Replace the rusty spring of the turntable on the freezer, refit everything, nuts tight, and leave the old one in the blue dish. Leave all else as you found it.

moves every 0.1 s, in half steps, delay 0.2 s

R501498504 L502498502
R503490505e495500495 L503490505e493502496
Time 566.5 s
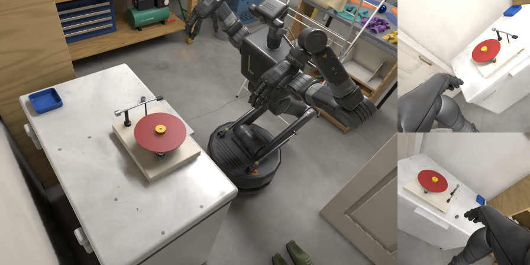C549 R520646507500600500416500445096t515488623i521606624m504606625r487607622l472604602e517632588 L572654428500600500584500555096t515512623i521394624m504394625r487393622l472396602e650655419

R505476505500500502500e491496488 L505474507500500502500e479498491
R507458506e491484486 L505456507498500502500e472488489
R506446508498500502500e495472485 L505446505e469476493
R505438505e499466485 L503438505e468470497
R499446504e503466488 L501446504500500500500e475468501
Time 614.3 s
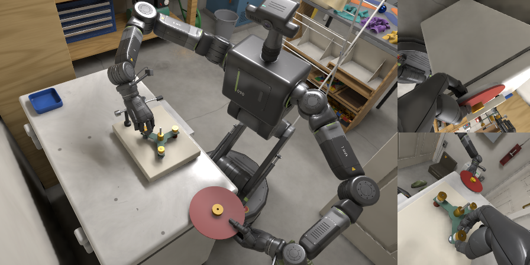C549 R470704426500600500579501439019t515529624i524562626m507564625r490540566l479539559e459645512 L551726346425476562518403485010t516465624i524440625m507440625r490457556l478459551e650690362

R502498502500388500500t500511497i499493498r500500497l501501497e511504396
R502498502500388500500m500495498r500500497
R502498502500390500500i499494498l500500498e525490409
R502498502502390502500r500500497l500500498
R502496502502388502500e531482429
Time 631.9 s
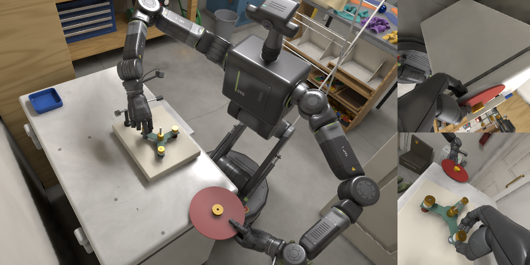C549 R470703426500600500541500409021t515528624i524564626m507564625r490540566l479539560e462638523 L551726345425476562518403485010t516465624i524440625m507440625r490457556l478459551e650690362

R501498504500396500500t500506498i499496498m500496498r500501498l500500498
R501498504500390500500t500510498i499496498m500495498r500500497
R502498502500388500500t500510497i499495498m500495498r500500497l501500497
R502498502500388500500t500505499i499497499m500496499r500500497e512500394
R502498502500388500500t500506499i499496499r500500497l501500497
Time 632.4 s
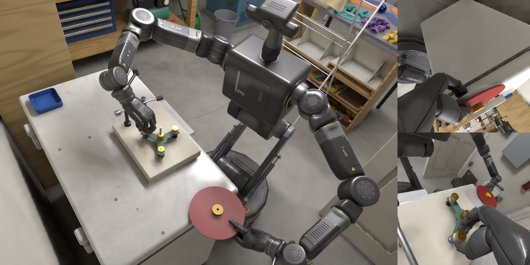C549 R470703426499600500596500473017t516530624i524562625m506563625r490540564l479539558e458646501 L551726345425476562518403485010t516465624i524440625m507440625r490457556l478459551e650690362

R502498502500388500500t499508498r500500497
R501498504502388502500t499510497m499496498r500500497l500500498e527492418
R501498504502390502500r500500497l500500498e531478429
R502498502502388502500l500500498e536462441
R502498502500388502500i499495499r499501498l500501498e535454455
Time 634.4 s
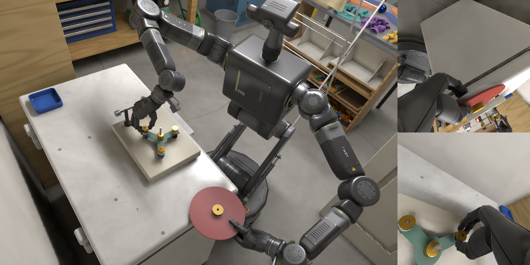C549 R470703426500600501410501456017t515530624i523561626m506562625r490543556l478542551e462634507 L551726345425476562518403485010t516465624i524440625m507440625r490457556l478459551e650690362

R499500504498406500500
R499498504498414500500e501524541
R499498504496422499500
R499498504496448499500
hold
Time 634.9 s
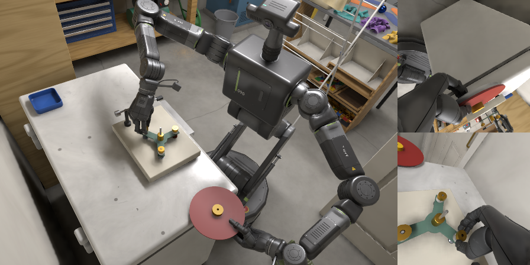C549 R470703426499600502475502403017t515530624i523562626m506563625r490543556l478542551e461643526 L551726345425476562518403485010t516465624i524440625m507440625r490457556l478459551e650690362

hold
hold
hold
R499498504498500500500
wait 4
Li494530484
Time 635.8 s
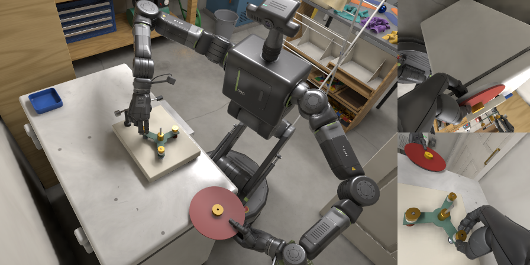C549 R470703426499600500498500400017t515530624i523562626m506563625r490543556l478542551e460646527 L551726345425476562518403485010t516465624i524440625m507440625r490457556l478459551e650690362

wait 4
Lt506455472
hold
R499498504498502500500t498507498i500497499m500497500
R499498504498508500500t499502500i500499500m500499500
R499498504498520500500t500499500i500501500m500501500
R499498504500542500500t500499500e506476493
R501498504500566500500t500498500i499502500m500502500
R503498503500582500500t500497500i499502500m500502500e495494468
R502496502498594502500t500498500i499502500m500502500e487510448
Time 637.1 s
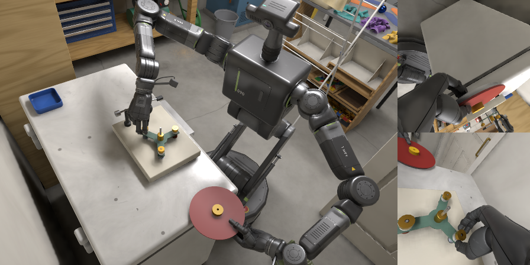C549 R470703426500600501470501404021t515528624i524564626m506564625r490543556l478542551e461642526 L551726345425476562518403485010t516465624i524440625m507440625r490457556l478459551e650691362

R500498502498602502500
R502498500498608500500
R502500500500612500500i501502500r500499502l500499501e510466385
R502498502502614500500m500501500r500498506l501498505e523454382
R502496502502614500500i501501499r500499505l500498504
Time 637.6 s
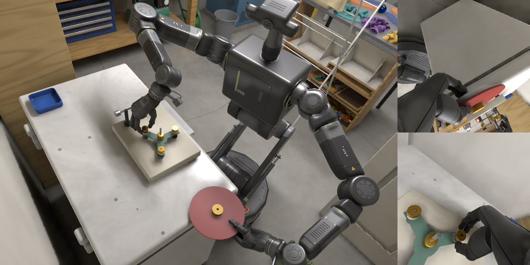C549 R470703426500600499411500455025t515527624i523566626m506566625r490543556l478542551e460641512 L551726346425476562518403485010t516465624i524440625m507440625r490457556l478459551e650690362

R501496504500614500500m501501500r500499503l501498506e529478402
R503500505500614500500r500500502e535476410
R501498504500612500500r500500502l501499504e536476424
R499496504500612500500r500500502e537476435
R499498504500614500500r500500502
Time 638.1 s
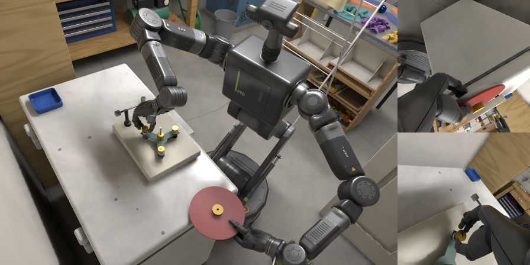C549 R470703426499600500415500552026t515526624i524567625m506567625r490541562l479539558e466633486 L551726345425476562518403485010t516465624i524440625m507440625r490457556l478459551e650690362

R500498502500612500500r500500502e513512460
R499500504500612498500
R499498504500612500500r500500502
R501498504498610500500r500499501
R501498504498610500500
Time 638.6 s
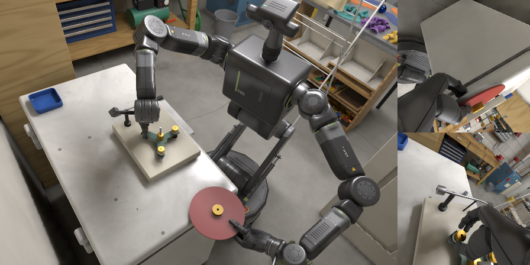C549 R470703426500600500510500599026t515526624i524568625m507567625r490541565l479539559e471634474 L551726345425476562518403485010t516465624i524440625m507440625r490457556l478459551e650690362

R501498504500612500500
R499498504500612500500
R499498504498610500500
R501498504498580500500
R501496504500538500500
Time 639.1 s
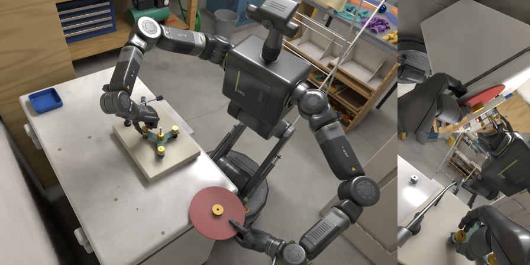C549 R470703426500600500589500545026t515526624i524568625m507567625r490540566l479539559e465638484 L551726345425476562518403485010t516465624i524440625m507440625r490457556l478459551e650690362

hold
hold
hold
hold
R499500504498492500500t500501500m500499500
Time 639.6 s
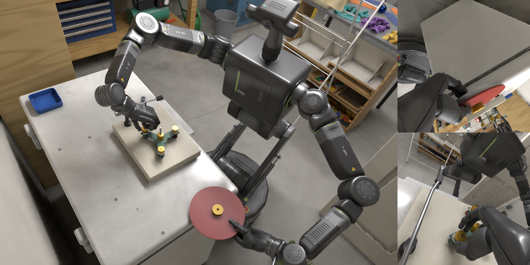C549 R470703426500600500596500529026t515526624i524568625m507567625r490540566l479539559e463638487 L551726345425476562518403485010t516465624i524440625m507440625r490457556l478459551e650690362

R499498504500480500500t500505500i500496500m500495500
R502498502500456500500e513498462
R502498502500432500500t500505500i500496500m500495500
R502498502500412500500t500499500i500496500m499500500
R502498502500396500500i500496501
